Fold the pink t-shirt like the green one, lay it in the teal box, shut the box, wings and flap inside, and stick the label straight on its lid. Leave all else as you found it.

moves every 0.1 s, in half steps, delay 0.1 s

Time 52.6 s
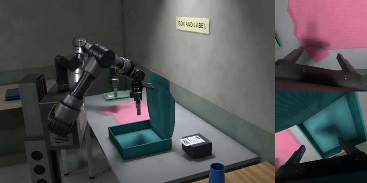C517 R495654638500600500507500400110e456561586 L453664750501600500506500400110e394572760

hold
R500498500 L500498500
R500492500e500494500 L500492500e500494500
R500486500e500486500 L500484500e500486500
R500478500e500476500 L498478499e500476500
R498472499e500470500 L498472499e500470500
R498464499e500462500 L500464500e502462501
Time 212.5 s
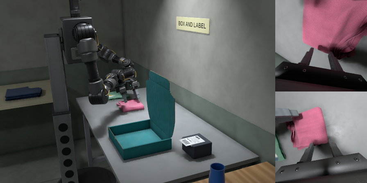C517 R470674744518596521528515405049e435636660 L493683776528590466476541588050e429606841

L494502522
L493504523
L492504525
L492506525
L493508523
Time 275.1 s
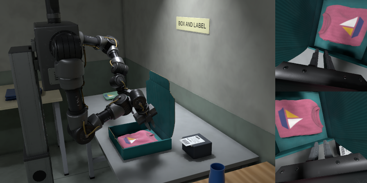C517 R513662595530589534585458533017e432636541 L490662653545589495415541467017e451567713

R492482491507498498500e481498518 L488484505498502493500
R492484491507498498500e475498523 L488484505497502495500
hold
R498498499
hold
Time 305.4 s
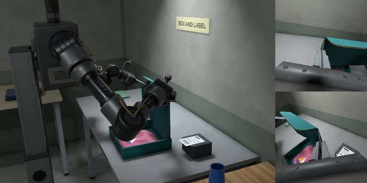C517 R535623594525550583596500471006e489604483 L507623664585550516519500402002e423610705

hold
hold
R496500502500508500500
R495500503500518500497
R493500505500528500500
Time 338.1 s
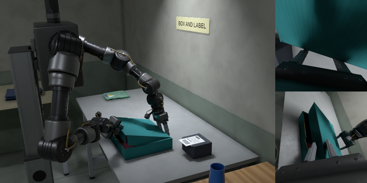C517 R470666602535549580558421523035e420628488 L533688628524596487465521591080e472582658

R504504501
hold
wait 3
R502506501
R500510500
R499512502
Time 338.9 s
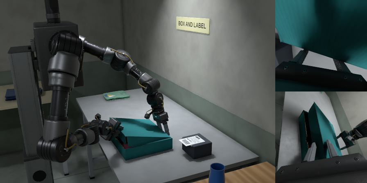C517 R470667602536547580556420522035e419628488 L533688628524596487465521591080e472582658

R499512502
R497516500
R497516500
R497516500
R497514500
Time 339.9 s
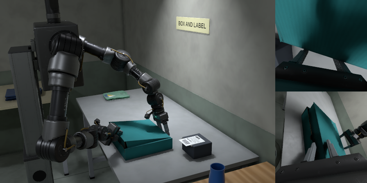C517 R469674601536547580556420521036e418628489 L533688628524596487465521591080e472582658

R500500500496500507500
R497498500493500517503
R497498500490500526500
R497498500488500532508
R497498500487500533500
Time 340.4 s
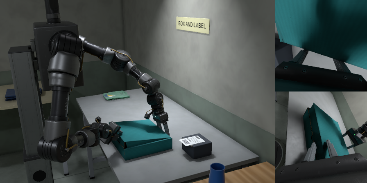C517 R468674601531554578564427524039e420628488 L533688628524596487465521591080e472582658

R496498499487500533504 L502496501500500500496
R494502498486500531500 L505480504
R495506496489498528500 L506462508500500500491
R495510496492498525500 L505448512
R497514497492500522500 L501446514500500500489
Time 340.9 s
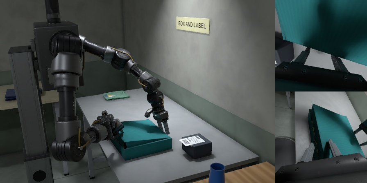C517 R467674601517567572580448530047e433629489 L534685628524596487465521591071e473580660

R496516499493500517500 L497444516500500497500
R496518499495500512500 L490444518500498494489
R497518500 L483444522499498492500
R497520500497498503500 L476446524501498490489
R497518500 L468448528501498490500
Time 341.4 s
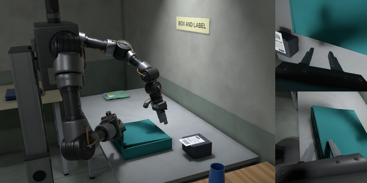C517 R466677600506572569586462533047e440630491 L532670633527595487465522591049e474569675

R497516500 L462452528499498492490
R497514500 L458458530499498492500
R497512500 L454462531499498492492
L451468529500500494500
L456472526500500494500
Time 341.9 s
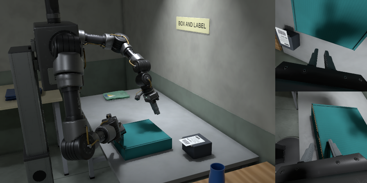C517 R466681600505573568586462534047e440630492 L522659640536593488465525590020e469561692

L474486514
L489496506
L500500500
hold
hold
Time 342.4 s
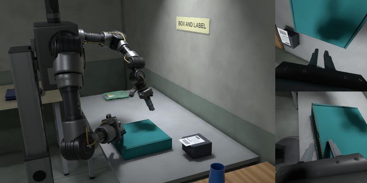C517 R466681600506573568586462534047e440630492 L516655643538592488465526590020e466558699

hold
R501482496500502497500
R504462493499506492497
R508450488501508487500
R509452487499506486500
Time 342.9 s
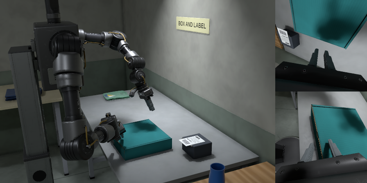C517 R466678600508573568586460532047e439630490 L517655643538592488465526590020e466558699

R513462485499506486500
R519474485499508483500
R526482480499510480500
R532486475500512479500
R542488470500512479497
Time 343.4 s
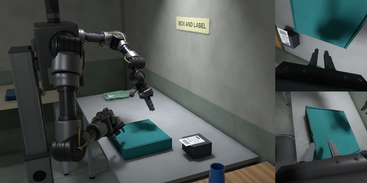C517 R470669596522571566582449527044e431628487 L517655643538592488465526590020e466558699

R550490467500512476500
R560490465498512475500
R567492463498514475500
R571492464498514475500
R576494465498514475496
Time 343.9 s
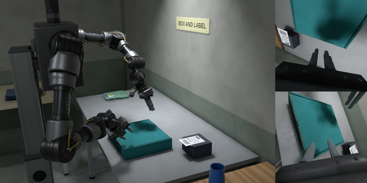C517 R483667587543565563572434520041e423627485 L516655643538592488465526590020e466558699

R576494468498514475500
R577496469498514475500
R575496472498514475500
R571498477498512475500
R567502481500512476500
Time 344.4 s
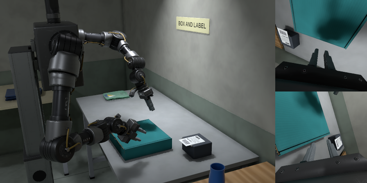C517 R500665580561556556560421514037e422628487 L516655643538592488465526590020e466558699

R567508484500514476496
R567514487498514475500
R565518490498512475495
R565520493500512476500
R565522496498512477500
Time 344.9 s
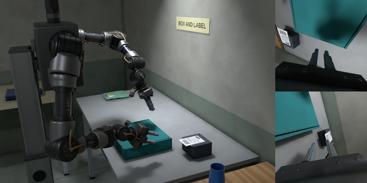C517 R519668576578540548541409509032e425631494 L516655643538592488465526590020e466558699

R562522499498512477500
R558520503500512479500
R554518508499510483497
R552516511499508486497
R549514514499506489500
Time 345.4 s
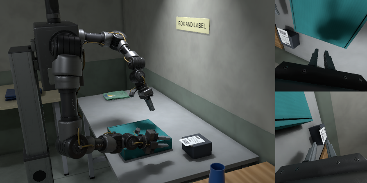C517 R533673575588526540525403506029e431635506 L516655643538592488465526590020e466558699

R546514514499504492500
R543512514498504493500
R539512513500504494500
R523506510
hold
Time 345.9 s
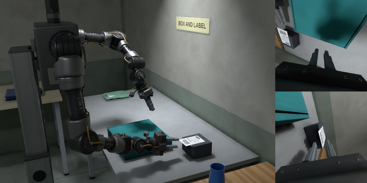C517 R546676579592517536516402506029e440636517 L517655643538592488465526590020e466558699

R500500500
hold
hold
R506500502500500500497
R513502506500500500494
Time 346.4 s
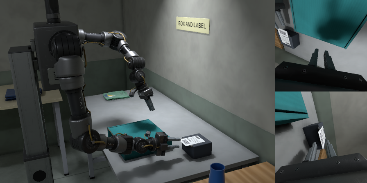C517 R547677580592517535516401506029e441636518 L516655643538592488465526590020e466558699

R522502508500500500496
R523504510500500500494
R525504508
R525502508500500500496
R522502506
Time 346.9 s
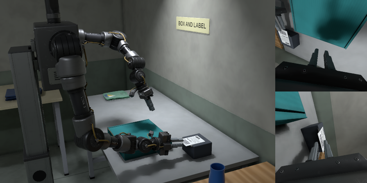C517 R551677581592517535516401506017e445636521 L516655643538592488465526590020e466558699

R517502507
R510502504
R504500501
hold
R498500499500500500495
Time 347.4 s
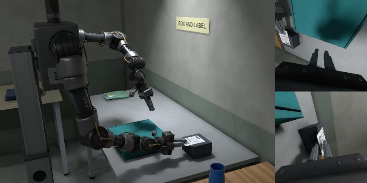C517 R556678583592517535516401506013e449635523 L517655643538592488465526590020e466558699

hold
hold
R500500500500500500497
hold
R500504500499500502497
R500504500
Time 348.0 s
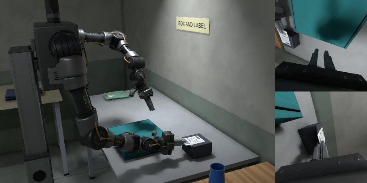C517 R556677583592516535515401506001e449635523 L516655643538592488465526590020e466558699

hold
hold
hold
R500500500498500506500
R502494501496500510500
R502492501494500516500
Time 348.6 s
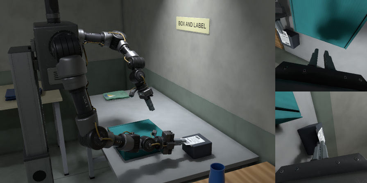C517 R556677583592517535516401506000e449635523 L516655643538592488465526590020e466558699

R502488501493500520500
R504486501490500523500
R506484502490500523500
R507482504490500523500
R507480504492500525500
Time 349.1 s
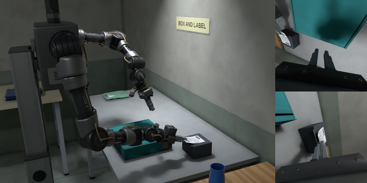C517 R556674583588535534532406513000e449635519 L516655643538592488465526590020e466558699

R507478504493500523500
R506478502494500519500
R504488501495500512500
hold
hold
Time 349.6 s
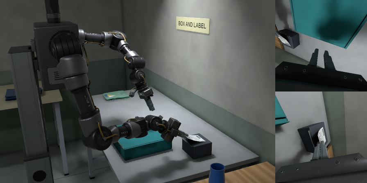C517 R558670584580551531548414518000e454634518 L516655643538592488465526590020e466558699

hold
R506480502499500502500
R513462506
R510446506500500500500
R498446506501500496500
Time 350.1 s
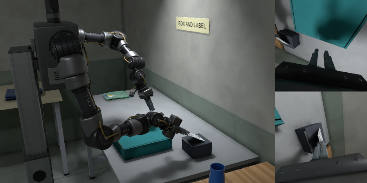C517 R559665584580552530549415519000e455634519 L516655643538592488465526590020e466558699

R485454508504500490500
R472470510505498488500e470508501
R458484514505498491500e462510504
R450492517502500494500
R439496524501500496500
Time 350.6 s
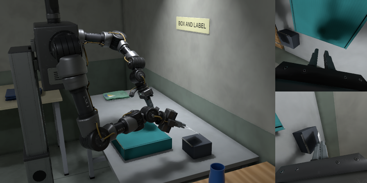C517 R555657586583546532543411517000e451635518 L516655643538592488465526590020e466558699

R431498524501500496500
R422498528502500494500
R417498528
R416498530501498496500
R416500533501498496500
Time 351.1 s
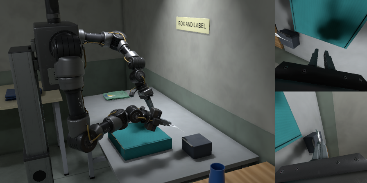C517 R537656593584543533540410516000e437637521 L517655643538592488465526590020e466558699

R421502532
R424502532503500497500
R428502530
R430506532
R431508533500500497500
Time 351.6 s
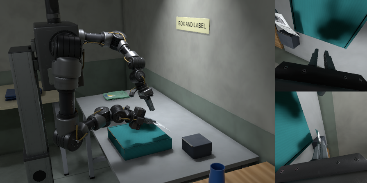C517 R516656601585540535537408515000e421637526 L517655643538592488465526590020e466558699

R433512531
R435512531
R438512531501498498500
R440514530
R444514528
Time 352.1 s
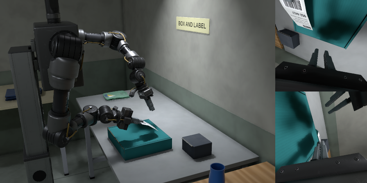C517 R501659608585539535536408515000e409634531 L516655643538592488465526590020e466558699

R447516528501500498500
R449516527e481492513
R454516526e496498507
R460512524e507502504
R475508513
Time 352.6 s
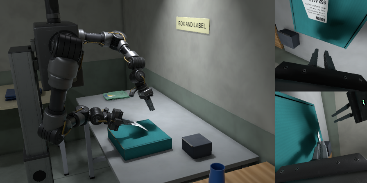C517 R487663616586537535535407514000e403632534 L516655643538592488465526590020e466558699

hold
R499500502
hold
hold
R504502501 L494502492502500504503
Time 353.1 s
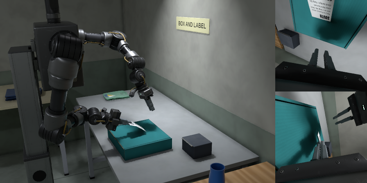C517 R484663617586538535535407514000e404632535 L516655643538592488465526590020e466558699

R507502501500498500500 L486506483505500507504
R510504501 L481508476505500510500e519496469
R510506501 L480510474504500511505e520496465
R507510501 L481512473505500512500e520502462
R502512501 L478516473505500512500e519508460
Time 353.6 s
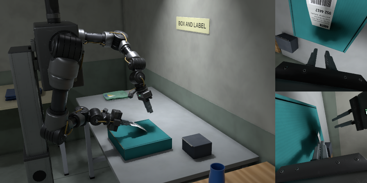C517 R486665618585538536535407515000e405633535 L513657639531595491464521591025e469558694

R497516500 L476518473505500512500
R494522498 L476518473505500512504
R491524495 L478520473507500514500
R491526495 L480522474507500514500
R490524496 L481524476505500512500
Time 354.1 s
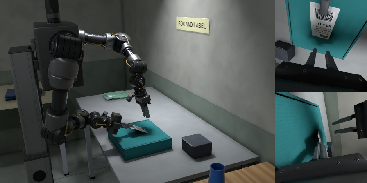C517 R485669617585538536535407514000e406633535 L507662632521598495462512592029e473560684

R491522498 L480524477505500512504
R491520498 L480526480505500512500
R493518496 L482528481504500511500
R494514498 L485530481505500510500
R497510497 L488528484503500508500
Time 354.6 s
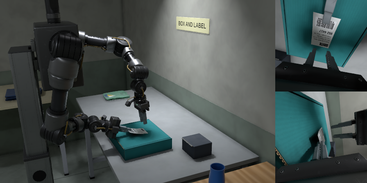C517 R483675616585538536535407514000e405633535 L503668627511599499461505592033e475565675

R498504499 L488528487503500508500
L489524491502500507503
L492514493502500504500
hold
hold
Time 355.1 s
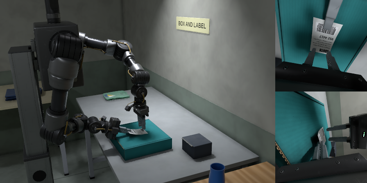C517 R483676616585538536535407515000e405633535 L500674624505600502461500592036e476570668

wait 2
L500510500
L500520500
L500524500
L500520500
L500518500
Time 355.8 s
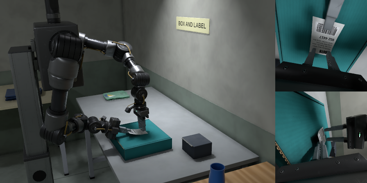C517 R483676616585538536535407515000e405633535 L501677624505600502461500592036e475572667

L500514500
L500510500
L500506500
L500506500
hold
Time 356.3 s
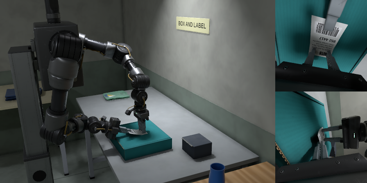C517 R483676616585538536535407515000e405633535 L501680624505600502461500592037e475574666

hold
hold
R500498500500500500514
R500496500 L500506500
hold
R496498499
